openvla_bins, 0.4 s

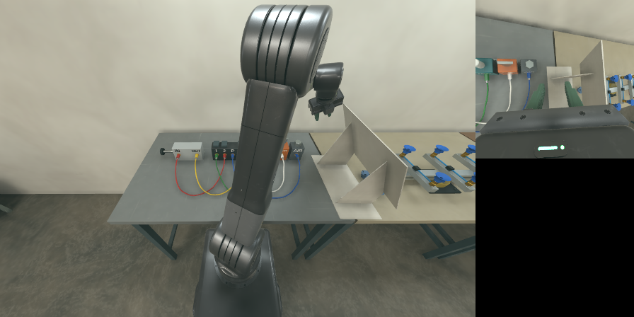R 373 -188 695, 38 30 87, 91 -30 -29, 40. Base. Head 0 45. Camera 707, 0 -71 -70

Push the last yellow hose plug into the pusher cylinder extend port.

200 111 107 136 135 117 92 128 128 128 128 128
